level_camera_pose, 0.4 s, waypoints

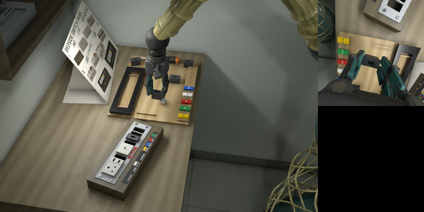R -5 968 1217, 0 100 1, -96 -1 28, 46. Base. Camera 1868, 0 65 76, 100 0 0
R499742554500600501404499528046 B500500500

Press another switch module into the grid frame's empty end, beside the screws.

R483742520500600500408500539036
